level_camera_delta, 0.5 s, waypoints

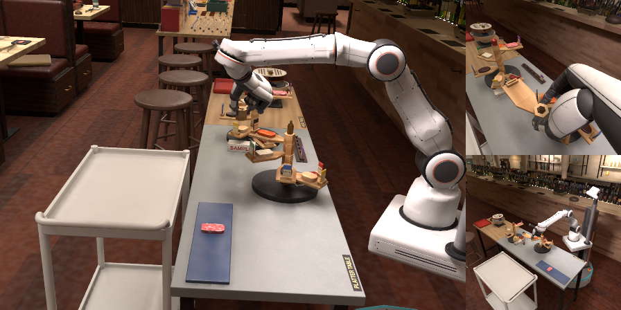R 56 514 1604, -25 88 40, 86 1 51, 13, tips 21 42 176, 22 89 178, 9 63 89, -14 60 80, -31 59 72. Base. Camera 789, 2 39 92, 100 -5 0

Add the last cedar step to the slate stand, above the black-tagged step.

R672472459500514499487t502526492i504474491m500500500r500500500l501500500 B500500500
